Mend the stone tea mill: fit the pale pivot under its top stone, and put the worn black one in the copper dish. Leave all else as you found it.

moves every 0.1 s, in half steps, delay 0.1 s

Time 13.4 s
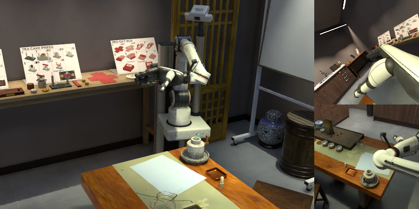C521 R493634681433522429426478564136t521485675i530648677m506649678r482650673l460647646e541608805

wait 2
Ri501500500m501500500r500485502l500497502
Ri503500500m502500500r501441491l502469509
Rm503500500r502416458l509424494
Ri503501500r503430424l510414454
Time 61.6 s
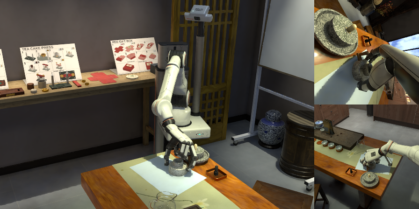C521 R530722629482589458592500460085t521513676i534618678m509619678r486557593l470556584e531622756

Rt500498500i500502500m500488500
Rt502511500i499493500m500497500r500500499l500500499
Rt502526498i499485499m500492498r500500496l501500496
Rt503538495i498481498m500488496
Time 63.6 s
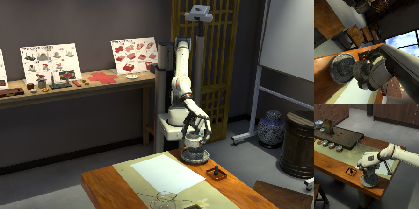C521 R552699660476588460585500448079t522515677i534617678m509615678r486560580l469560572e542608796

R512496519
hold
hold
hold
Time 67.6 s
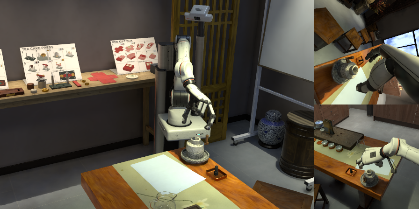C521 R553679670476589460585500448109t522501677i534631678m509631678r486558590l469556580e542608811

R496472533r500500503l501500502
R497488517r500500502l500500503
Rr500499502
hold
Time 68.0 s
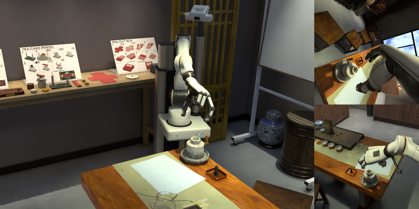C521 R552675675476589461585500447109t522501677i534631678m509631678r486558593l469556584e543609815

R500500500r500499501
hold
hold
hold
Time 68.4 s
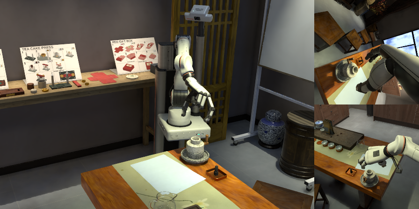C521 R552675674476589461585500447109t522501677i534631678m509631678r486557594l469556584e543609815

hold
hold
hold
hold
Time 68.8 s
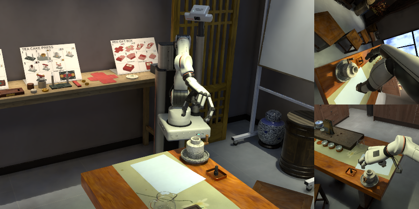C521 R552675674476589461585500447109t522501677i534631678m509631678r486557594l469556584e543609815

hold
hold
hold
hold
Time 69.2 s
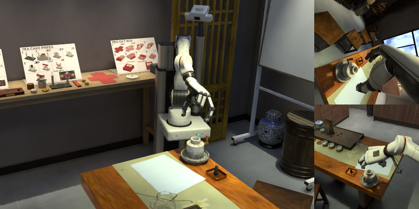C521 R552675674476589461585500447109t522501677i534631678m509631678r486557594l469556584e543609815

hold
hold
hold
hold
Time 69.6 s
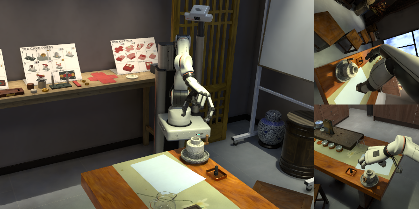C521 R552675674476589461585500447109t522501677i534631678m509631678r486557594l469556584e543609815

done
